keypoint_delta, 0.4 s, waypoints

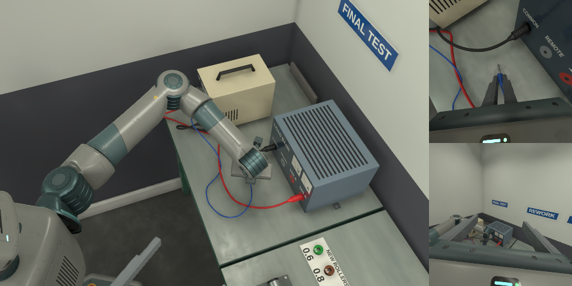R -54 669 223, 56 7 83, 82 6 -56, 128. L 111 1234 743, 4 93 38, 99 0 -11, 13. Base. Camera 1250, -1 81 59, 100 1 0

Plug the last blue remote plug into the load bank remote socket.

R500500500499500499499499499 L489461499525490505554490515 B500500500
